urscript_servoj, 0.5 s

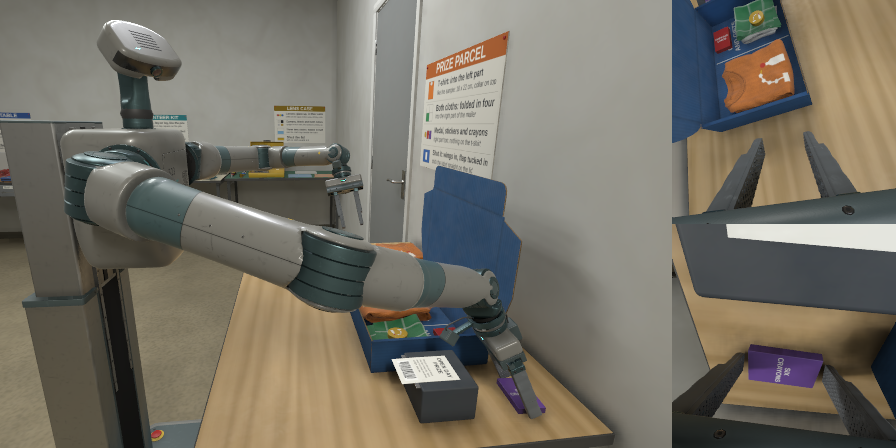R joints 79 33 -100 64 -112 51 -134, 847 -314 778, 45 -3 -89, 7 100 0, 104. L joints 82 66 -79 103 -75 71 -64, 606 324 971, 14 -47 -87, -97 9 -21, 52. Torso joints 678. Base. Camera 386 -908 1302, 13 96 -26, 99 -13 1
servoj([1.3830, 0.5803, -1.7476, 1.1224, -1.9483, 0.8922, -2.3335]) # right
rq_move(49) # right
servoj([1.4373, 1.1461, -1.3746, 1.7905, -1.3013, 1.2454, -1.1107]) # left
rq_move(151) # left
set_torso([0.678])
set_base([0.000, 0.000, 0.0000])

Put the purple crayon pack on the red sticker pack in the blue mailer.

servoj([1.3805, 0.5844, -1.7467, 1.1268, -1.9545, 0.8833, -2.3275]) # right
rq_move(67) # right
